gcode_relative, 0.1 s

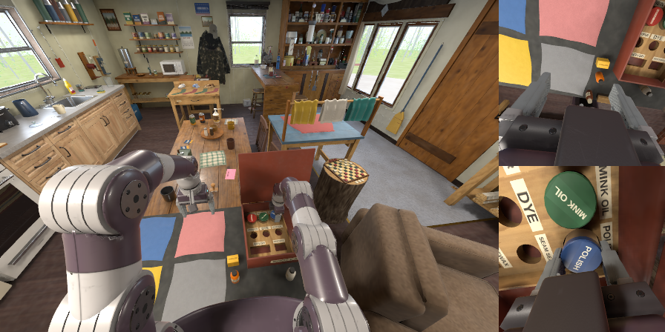R 575 -238 51, 0 1 -100, 100 0 0, 56. L 433 131 357, 0 0 -100, 0 -100 0, 94. Base. Camera 29 -12 896, 77 -10 -63, -13 -99 0

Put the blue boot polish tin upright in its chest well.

T1 G91 G1 X0.0 Y-0.1 Z-3.0 A0.0 B0.0 C0.0 S50.9
